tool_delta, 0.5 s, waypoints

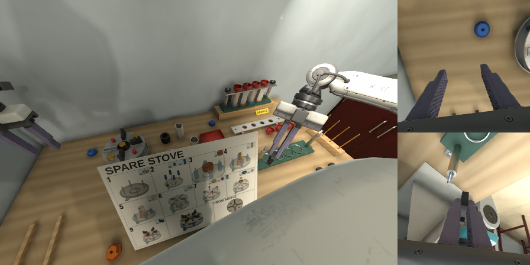R 265 396 253, -31 85 -43, 82 1 -58, 11. L -550 391 271, 0 100 0, 96 0 29, 60. Base. Head -24 49. Camera 1368, 0 75 66, 100 0 0

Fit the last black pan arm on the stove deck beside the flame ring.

R423317502511501510489 L500500501500500500500 B500500500
